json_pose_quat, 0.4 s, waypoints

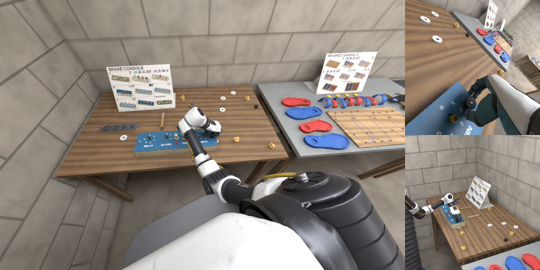R 483 -295 72, 1 1 -100, -8 -100 -1, 31, tips 12 23 124, 24 69 125, 6 69 125, -10 43 56, -22 41 52. Base. Head -25 52. Camera 63 -35 704, 55 -26 -79, -42 -91 0
{"arm": {"position": [0.483, -0.295, 0.072], "rotation": [0.004, -0.999, 0.038, -0.003], "gripper": 0.031, "thumb": [0.012, 0.023, 0.124], "index": [0.024, 0.069, 0.125], "middle": [0.006, 0.069, 0.125], "ring": [-0.010, 0.043, 0.056], "little": [-0.022, 0.041, 0.052]}, "base": [0.000, 0.000, 0.000], "head": [-0.438, 0.909]}

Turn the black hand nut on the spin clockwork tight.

{"arm": {"position": [0.481, -0.295, 0.072], "rotation": [0.001, -0.930, -0.368, -0.002], "gripper": 0.023, "thumb": [0.015, 0.028, 0.124], "index": [0.024, 0.067, 0.125], "middle": [0.006, 0.066, 0.125], "ring": [-0.010, 0.040, 0.066], "little": [-0.021, 0.039, 0.059]}, "head": [-0.419, 0.896]}
